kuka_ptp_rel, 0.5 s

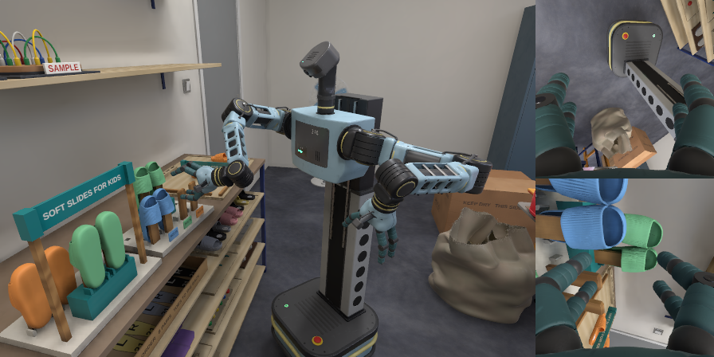R joints 109 -9 -125 75 -120 108 -55, 588 -81 199, 61 -75 -25, 20 -16 97, 67, tips 18 -42 131, 19 41 131, -19 42 131, -19 -41 131. L joints 104 119 -94 124 -68 105 -77, 246 417 135, -14 -37 -92, 7 -93 36, 112, tips 19 66 131, 19 -66 131, -19 -66 131, -19 66 131. Torso joints 658. Base. Camera 840 904 594, -47 -80 -37, -86 51 -2

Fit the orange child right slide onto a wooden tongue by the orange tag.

R: PTP_REL {A1 -1.22, A2 -1.82, A3 -0.44, A4 -3.56, A5 -0.21, A6 -0.73, A7 -1.66}
R: GRIP(67.8)
L: PTP_REL {A1 -0.31, A2 -1.39, A3 -0.97, A4 -2.35, A5 -0.36, A6 -0.45, A7 -1.18}
SET_base({forward -64.1, left -64.5, turn_left -0.40})
